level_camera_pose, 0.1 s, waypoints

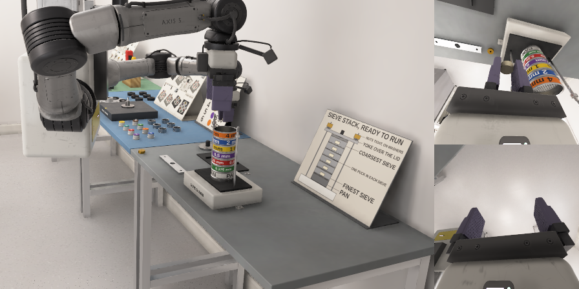R 16 238 1075, 0 100 0, 12 0 -99, 94. L 57 478 1859, 0 100 0, 47 0 -88, 23. Base. Camera 721, 2 30 95, 100 -5 0
R504559519500600500512500401094 L514619715500600500547500412023 B500500500

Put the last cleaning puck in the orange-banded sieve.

L515613691500600500545500411017 B500499500
